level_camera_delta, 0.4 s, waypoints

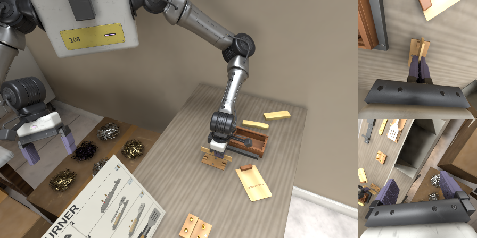R -378 474 379, 21 87 -45, -97 12 -21, 94. L 114 744 559, 0 100 0, -46 0 -89, 3. Base. Camera 811, -5 69 72, 100 7 0

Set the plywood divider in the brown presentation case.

R500500500501500500500 L570475538499500500497 B500500500
